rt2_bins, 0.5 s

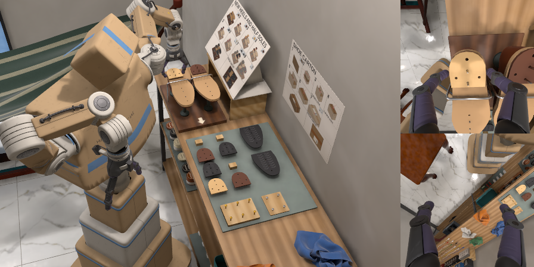R 278 -238 500, 0 0 -100, 0 100 0, 126, tips 0 -74 146, 0 74 147. L -134 658 143, 0 0 -100, 66 75 0, 73, tips 0 46 146, 0 -44 147. Base. Camera 897 -883 1619, -35 61 -72, 86 51 1

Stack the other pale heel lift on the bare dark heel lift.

0 128 128 128 128 128 128 0 128 128 128 128 128 128 132 126 146 128 128 128 102 128 128 128 128 128 128 128 128 128
